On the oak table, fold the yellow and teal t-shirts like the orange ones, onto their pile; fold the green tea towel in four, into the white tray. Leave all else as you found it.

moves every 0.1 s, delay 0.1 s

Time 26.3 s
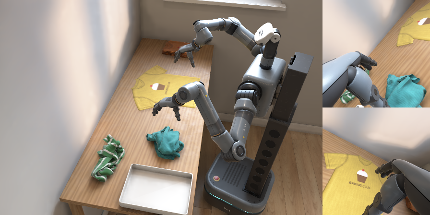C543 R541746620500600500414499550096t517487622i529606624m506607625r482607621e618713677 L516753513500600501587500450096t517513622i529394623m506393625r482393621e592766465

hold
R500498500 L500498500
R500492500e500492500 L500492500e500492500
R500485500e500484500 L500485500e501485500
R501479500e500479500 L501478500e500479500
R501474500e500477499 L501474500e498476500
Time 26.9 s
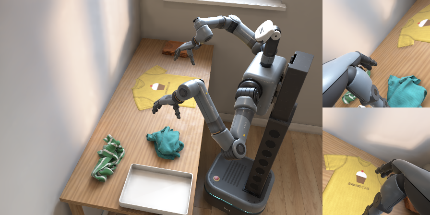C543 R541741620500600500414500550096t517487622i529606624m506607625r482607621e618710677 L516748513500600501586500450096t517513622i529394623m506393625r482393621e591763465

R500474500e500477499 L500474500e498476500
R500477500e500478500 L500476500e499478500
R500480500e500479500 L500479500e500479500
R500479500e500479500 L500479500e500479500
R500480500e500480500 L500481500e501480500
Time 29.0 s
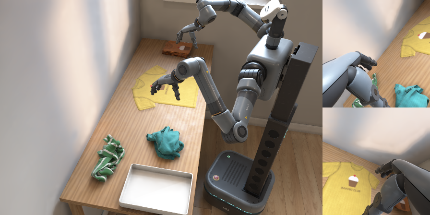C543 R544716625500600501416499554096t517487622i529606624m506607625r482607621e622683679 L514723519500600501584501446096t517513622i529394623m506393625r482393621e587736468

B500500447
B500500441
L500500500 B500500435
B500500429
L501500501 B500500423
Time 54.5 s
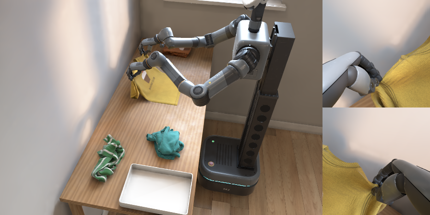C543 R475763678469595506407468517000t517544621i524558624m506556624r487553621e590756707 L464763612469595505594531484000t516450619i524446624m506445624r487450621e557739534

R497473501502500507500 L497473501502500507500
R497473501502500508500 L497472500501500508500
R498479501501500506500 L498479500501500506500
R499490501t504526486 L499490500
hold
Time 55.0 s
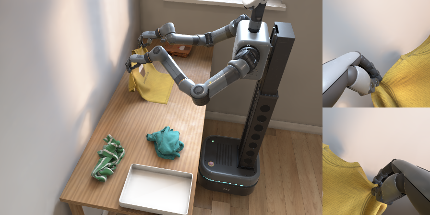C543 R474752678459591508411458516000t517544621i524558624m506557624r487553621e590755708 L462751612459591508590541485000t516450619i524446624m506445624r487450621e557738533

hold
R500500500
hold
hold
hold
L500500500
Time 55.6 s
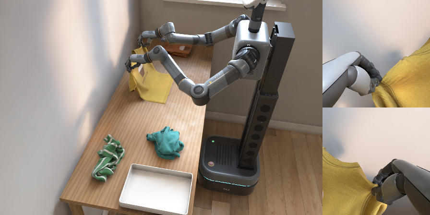C543 R474751678459591508411458516000t517544621i524558624m506557624r487553621e589755708 L462752612460591508590541485000t516450619i524446624m506445624r487450621e557738533

hold
hold
hold
hold
hold
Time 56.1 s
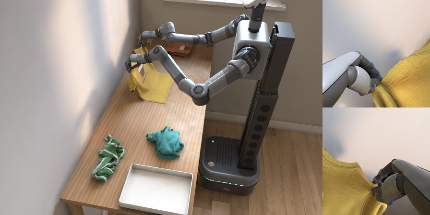C543 R474752678459591508410458516000t517544621i524558624m506557624r487553621e589755708 L462752612460591507590541485000t516450619i524446624m506445624r487450621e557738533

hold
hold
hold
hold
hold
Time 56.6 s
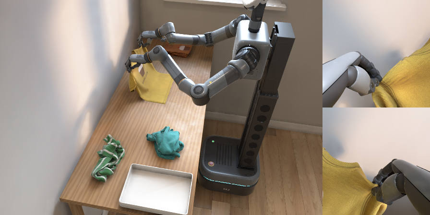C543 R474752678459591508410459516000t517544621i524558624m506557624r487553621e589755708 L462752612460591508590541485000t516450619i524446624m506445624r487450621e557738533

R497489501500500503500 L497489501500500503500
R494477502501500505500 L494477502500500505500e496491500
R493472502501499506500 L493472502501500506500
R493473502501499506500 L493473502501500506500
R493474502501500506500 L493474502501500506500
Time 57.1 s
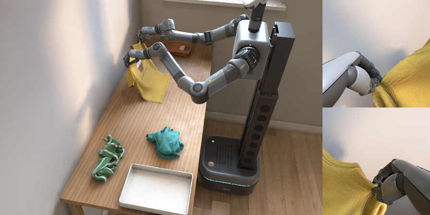C543 R471742679453588508414452515000t517544621i524558624m506557624r487553621e588752708 L459743613453588508587547485000t516450619i524446624m506445624r487450621e555735534

R493473503501500506500 L493472502501500506500
R493473502501500506500 L493474502501500506500
R493473502501500506500 L493473503501501507500
R493474502501500506500m500490495 L493474502501501506500
R492474502501500506500e493489502 L492474501501500506500e495490503
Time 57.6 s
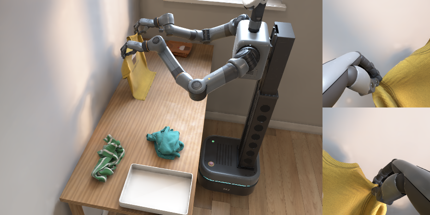C543 R467728680443582510419443514000t517544621i524558624m506557624r487553621e584748708 L455728614443582510581557485000t516450619i524446624m506445624r487450621e553732536

R492474501501500506500 L492473501501500506500
R492474502501500505500 L492473501501500505500
R492474502501500505500 L492474502501500505500
R492473502501500505500 L492474502501500505500
R492474502501500504500 L492474501501500504500
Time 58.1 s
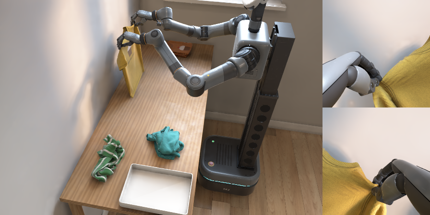C543 R462713681436576511425435513000t517544621i524558624m506557624r487553621e579742708 L450713615436576511575565486000t516450619i524446624m506445624r487450621e550727538

R492473501501500504500 L492473501501500504500
R492473501501500505500 L491473502501500505500
R492476501501500505500 L492475502501500505500e495488506
R495485502 L495485501
hold
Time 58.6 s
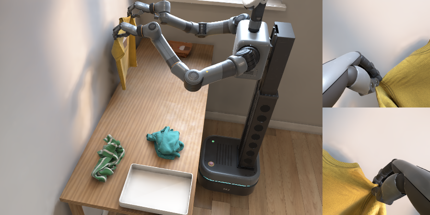C543 R457699682430570512431429512000t517544621i524558624m506557624r487553621e574734705 L445699616430570512569571487000t516450619i524446624m506445624r487450621e547721542

hold
hold
hold
hold
hold
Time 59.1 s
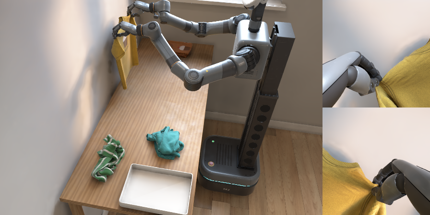C543 R457699682430570512431429512000t517544621i524558624m506557624r487553621e574735706 L445699616430570512569571487000t516450619i524446624m506445624r487450621e547721542

hold
hold
R509508499 L509508498
R517517498 L517517497
R521521497 L521521496500499500500
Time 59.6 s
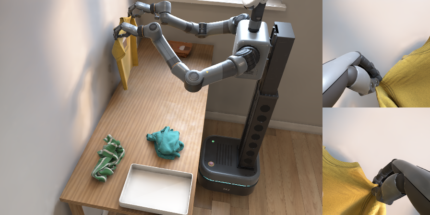C543 R459702682430570512431429512000t517544621i524558624m506557624r487553621e575736706 L448702616430571512569571487000t516450619i524446624m506445624r487450621e548722541

R522520497e516518509 L522520496
R522521497e516517509 L522520496
R521520497500500499500 L521519497500500499500
R521520496499500498500 L521519496
R521519496 L521519496500500498500
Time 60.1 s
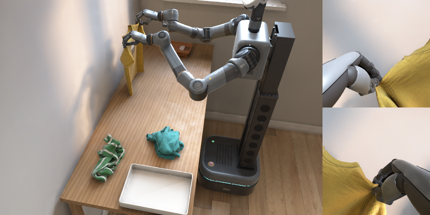C543 R471713680430571512430429512000t517544621i524558624m506557624r487553621e584747710 L459713614430571512570571488000t516450619i524446624m506445624r487450621e553731534

R522518496500500498500 L522519496e511507487
R523518496 L522518496499500498500
R523518496500500498500 L522518496
R522518496 L522518496500500498500
R522518496500500498500 L523519495
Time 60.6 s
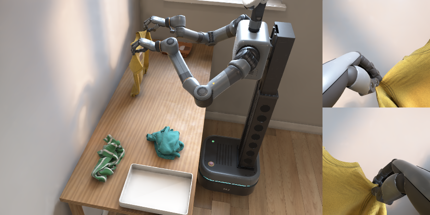C543 R483723678432573512428431513000t517544621i524558624m506557624r487553621e594755713 L471723612432573512572569488000t516450619i524446624m506445624r487450621e560735527

R522518495 L522519495499500498500
R522518496499501498500e518511504 L522519496
R521519496e519510504 L521519496e512505489
R521520496500500499500 L521520496500500499500
R521520496500500499500 L521519497500500498500
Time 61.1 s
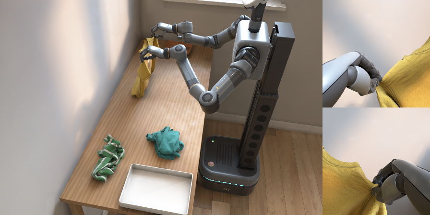C543 R495734676434574512427433514000t517544621i524558624m506557624r487553621e604762714 L483734609434574511573567487000t516450619i524446624m506445624r487450621e567740521

R521519496500500498500 L521519496
R521519496 L521520496499500499500
R521520496 L521521496499500499500
R521521496500500499500 L521520496500500498500
R521520496 L521520496e514504491
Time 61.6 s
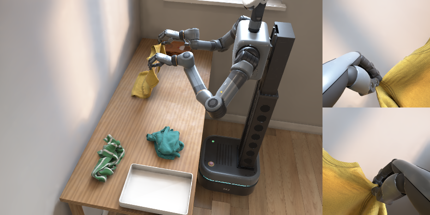C543 R507745674436576512426435514000t517544621i524558624m506557624r487553621e616767715 L495745607436576511575565487000t516450619i524446624m506445624r487450621e575744516

R521520496499500498500e524505503 L521520496e514503491
R520520496 L521520496499500499500
R520520497500500499500 L520520497
R521521497500500499500 L521521497500500499500
R521521496 L521520496500500498500
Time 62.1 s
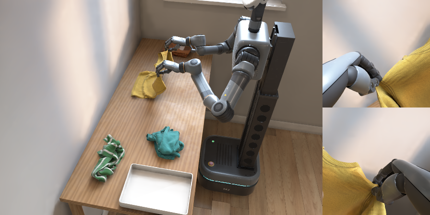C543 R518756672437577511424436514000t517544621i524558624m506557624r487553621e630771715 L506756606437577511576564487000t516450619i524446624m506445624r487450621e584747512

R521520496500500499500 L521520496
R521519496500500498500 L521520496e515501493
R521520496 L521520496500500499500
R521520496500500499500e525497501 L521520496499500498500
R521519496499500498500e523496502 L521520496
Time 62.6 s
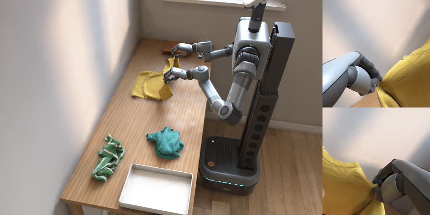C543 R530767670439578511423438514000t517544621i524558624m506557624r487553621e644771714 L518767603439578511577562487000t516450619i524446624m506445624r487450621e593749509

R522519496499500498500 L522520496500500498500
R522519496500500498500 L522519496500500498500
R522520496500500498500 L522519496499500498500
R521520496499500498500 L521520495499500498500
R521519496499500498500 L521520496500500498500e512498495
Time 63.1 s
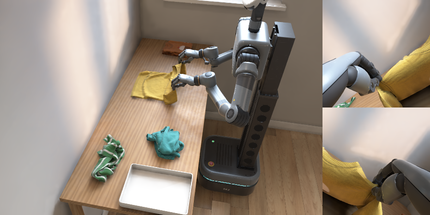C543 R542777668441580510421441514000t517544621i524558624m506557624r487553621e658769714 L530777601441581510579559486000t516450619i524446624m506445624r487450621e601750506

R521519496500500498500 L521519496500500498500
R522520497500500498500e519490502 L522519496499500498500
R522519497500500498500e517490502 L522519496499500497500
R522519496500500498500e517490500 L522519496
R522518496499500498500e517490499 L522519496500500498500
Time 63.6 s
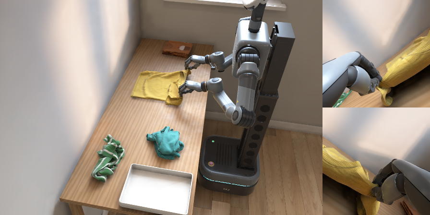C543 R554788666444582510419443514000t517544621i524558624m506557624r487553621e669765714 L542788599445583509582556486000t516450619i524446624m506445624r487450621e608749504

R522518496499500498500e516490500 L522519495500500498500
R522519496500500497500e514491500 L522518495500500498500
R520518496e512491500 L520517496499500498500
R512511498 L513511498
hold
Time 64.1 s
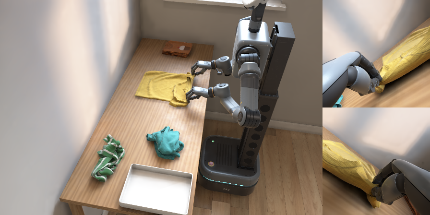C543 R565798664447584509417446515000t517544621i524558624m506557624r487553621e677759714 L553797597447585509583553486000t516450619i524446624m506445624r487450621e614749503

R500500500
R500500500499500499500
R500500500
hold
hold
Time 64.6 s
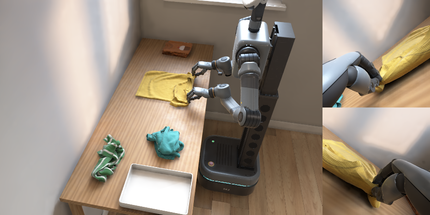C543 R565798663448585509416447515000t517544621i524558624m506557624r487553621e678759714 L554798597447585508583553486000t516450619i524446624m506445624r487450621e615749503

R501502501500500498500 L501503499500501498500
R503505501500500496500 L502506498500501496500
R504507501500500496500 L503507498500500495500
R504506500500500496500 L503506498499500495500
hold
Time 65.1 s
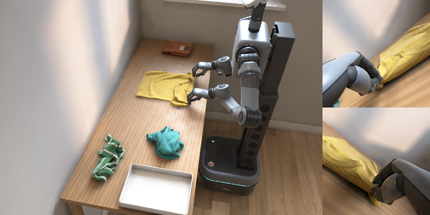C543 R567800664452587509414451515000t517544621i524558624m506557624r487553621e678759714 L555800597453588509586548485000t516450619i524446624m506445624r487450621e615748503

hold
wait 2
Rt504525487m500491495 Lt505480489i499516492m500507496r500499500
Rt502511495i499492496m500499498r499506501 Lt503494497i500506497m500500499r499492501
Rt500489502i501507500m500510500r499514500 Lt501517504i501490500m500488501r499483501
Rt500477503i501515501m500514501r499516500 Lt500529505i501487500m500483501r498480500
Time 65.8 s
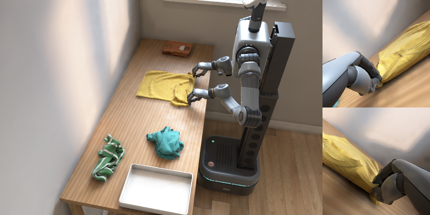C543 R567801664453588509413453515000t517544621i525558624m506558624r487556622e678759714 L555801596454588508587547484000t516451619i524445624m506444623r487445622e615748503

Rt500473503i501516501m500516501r499511499 Lt500528504i501485501m500484501
Rt500483501i501510500m500509500r499509500 Lt501517501i501488501r499492499
Rt500494500i500503500m500503500
Lt501502500
hold
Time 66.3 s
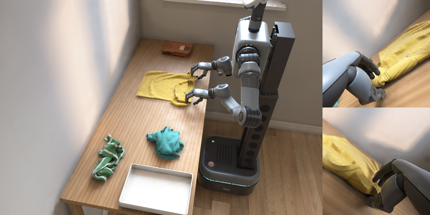C543 R567801664453588509413453515037t517520623i526574625m506573625r485573621e678759714 L555801596454588508587547484036t517479623i526427625m506427624r485427621e615748503

hold
hold
hold
hold
R509492501499500498500t500499500i500501500m500502500r500502500 L509491496500500498500t500502500i500498500m500498500r500498500
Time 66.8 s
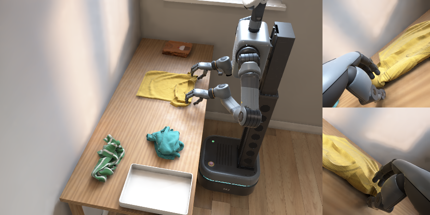C543 R567801664453588509413453515037t517520623i526573625m506573625r485573621e678759714 L555801596454588508587547484037t517480623i526427625m506427624r485427621e615748503

R517485502499500496500t500497500i500502500m500503500r500503500 L516484492500500496500t500503500i500497500m500497500r500497500
R514488501499500497500t500495500i500505500m500505500r500505500 L513484493499500497500t500505500i500495500m500495500r500495500
R505495500 L505488496499501498500
L503491504501502496500e520501500
L502492505501502496500e560515510
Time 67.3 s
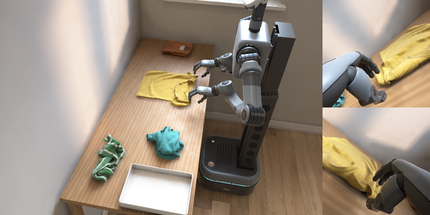C543 R572796664457590508411456516046t517515623i526578625m506578625r485578621e682754715 L560794595460591509590541483046t517485623i526422625m506422624r485422621e620742499

L501493494499500498500e580514517
R503498501500500500500 L500495489498499500500e551504513
R502499500 Le517500505
hold
R497501500
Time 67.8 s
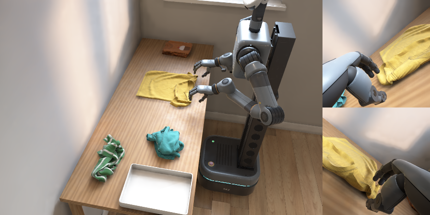C543 R573796664457590507411456516047t517515623i526578625m506578625r485578621e682754716 L561792592461592508590539482047t517485623i526422625m506422624r485422621e641745505

hold
hold
R502499500 L502499500
L501500500e505501502
Le505501503
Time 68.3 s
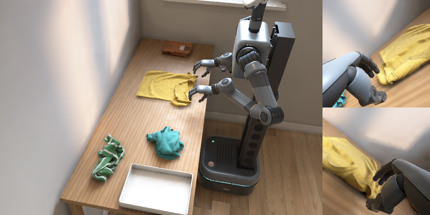C543 R572796664457590507411457516047t517515623i526578625m506578625r485578621e682754716 L560792592461592508590539483047t517485623i526422625m506422624r485422621e642746505

hold
hold
R499497502500498498500r500501500 L502500504500501499500m500499500r500499500e532509519
R497493503500497495500t500499500i500501500m500501500 L501499502t500501500i500499500e563514542
R498492498499496493500r500501500e512507479 L499498497r500499500e555508539
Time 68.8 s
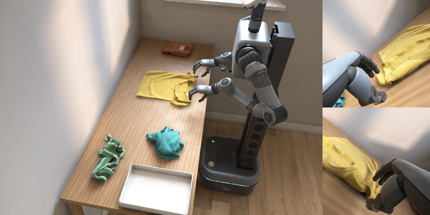C543 R572795665459591507410459514047t517515623i526578625m506578625r485579621e682754716 L561792593462592509590539482047t517485623i526422625m506421624r485421621e648747508

R498492496498495493500e538515429 Le525502520
R497492504500497496500e544510407
R498494507e525501441 L500501497500500500500
Re508499479
hold
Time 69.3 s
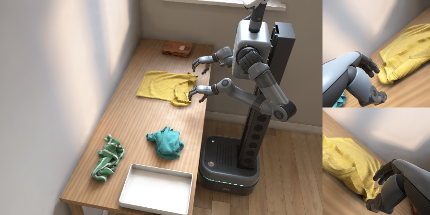C543 R571792665466594505406466510048t517515623i526579625m506579625r485579621e695758688 L560791591462592508590539482048t517486623i526421625m506421624r485421621e662749519

R500501503
hold
hold
R500499498 L499501497
R500500499e501501495
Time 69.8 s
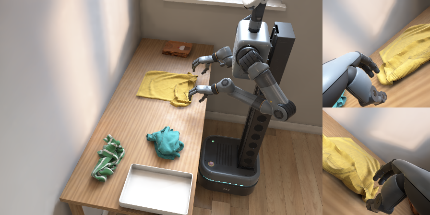C543 R571792666466594505407466510048t517514623i526579625m506579625r485579621e695758688 L560791592462592508590539482048t517486623i526421625m506421624r485421621e662749519

hold
R500500499
L500500499
hold
R500498500 L500498500
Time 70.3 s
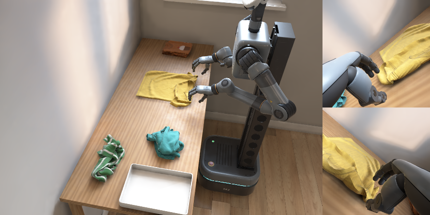C543 R571792665466594505407466510048t517514623i526579625m506579625r485579621e695758687 L560791592462592508590539482048t517486623i526421625m506421624r485421621e662749519

R500491501e500491500 L500491500e500491500
R500482501e500482500 L500482500e500483500
R500500500e500496499 L500500500e500497501
Re500510500 Le500510500
hold
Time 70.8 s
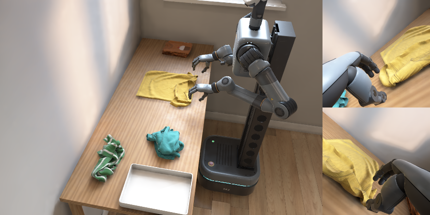C543 R571790666466594505406466510048t517514623i526579625m506579625r485579621e695754687 L560790592462592508590539482048t517486623i526421625m506421624r485421621e662745519

hold
hold
R497500501t500501500i500499500m500499500r500499500 L497500500t500499500i500501500r500501500e501503504
R481500504 L482500502m500501500e491519510
R464500509 L465500505e473532510
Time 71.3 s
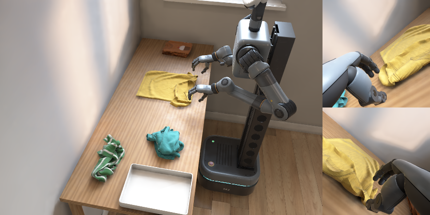C543 R570790666466594504407466510048t517515623i526579625m506579625r485579621e695757687 L559790592462592508590539482048t517485623i526421625m506421624r485421621e662748519

R459500511 L458500505e462532505
R464500511 L462500502e463524502
R476500511500499499500 L471500499499501498500e467515497
R487498511500497497500 L479498496499503497500e470505491
R494497513500494494500 L483496492498506494500
